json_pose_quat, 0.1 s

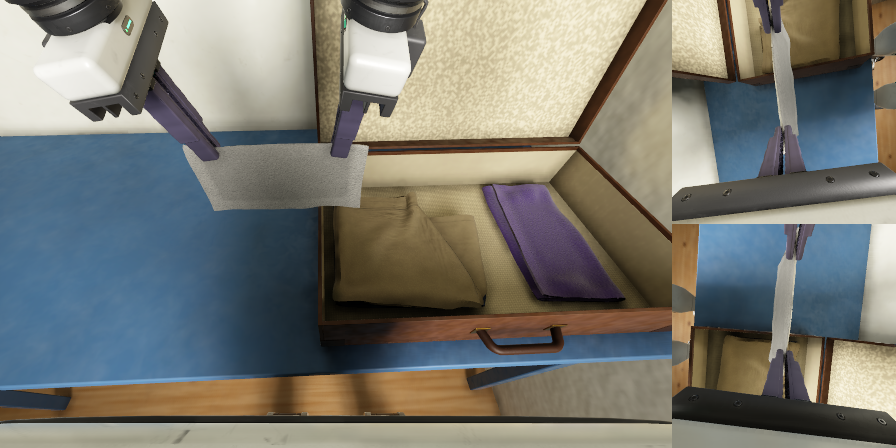R 454 -6 266, 27 17 -95, 96 -2 27, 4. L 449 178 265, 27 -13 -95, -96 -7 -26, 4. Base. Head 0 52. Camera 145 0 478, 62 0 -78, 0 -100 0
{"right": {"position": [0.454, -0.006, 0.266], "rotation": [0.035, 0.696, 0.700, 0.157], "gripper": 0.004}, "left": {"position": [0.449, 0.178, 0.265], "rotation": [0.047, -0.717, 0.680, -0.144], "gripper": 0.004}, "base": [0.000, 0.000, 0.000], "head": [0.001, 0.900]}

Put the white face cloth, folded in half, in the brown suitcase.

{"right": {"position": [0.465, -0.038, 0.268], "rotation": [0.041, 0.697, 0.698, 0.156], "gripper": 0.003}, "left": {"position": [0.461, 0.146, 0.267], "rotation": [0.052, -0.716, 0.679, -0.152], "gripper": 0.002}}
